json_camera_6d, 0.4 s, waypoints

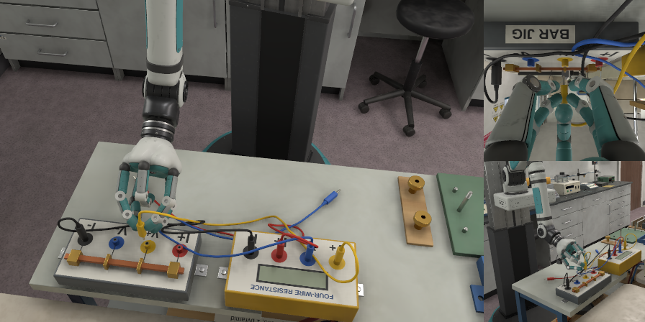R -172 107 754, -12 96 -25, 54 -15 -83, 23, tips 0 -26 146, 25 -9 147, 9 7 145, 12 -17 93, -9 -6 145. Base. Camera 739, 1 -66 -75
{"arm": {"position": [-0.172, 0.107, 0.754], "rotation": [0.834, 0.230, 0.502, 0.539, -0.147, -0.829], "gripper": 0.023, "thumb": [0.000, -0.026, 0.146], "index": [0.025, -0.009, 0.147], "middle": [0.009, 0.007, 0.145], "ring": [0.012, -0.017, 0.093], "little": [-0.009, -0.006, 0.145]}, "base": [0.000, 0.000, 0.000]}

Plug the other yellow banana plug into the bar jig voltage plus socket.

{"arm": {"position": [-0.172, 0.109, 0.758], "rotation": [0.833, 0.229, 0.503, 0.540, -0.145, -0.829], "gripper": 0.019, "thumb": [0.000, -0.026, 0.146], "index": [0.025, -0.009, 0.147], "middle": [-0.004, -0.004, 0.135], "ring": [0.012, -0.017, 0.093], "little": [0.005, 0.003, 0.135]}, "base": [0.000, 0.000, 0.000]}
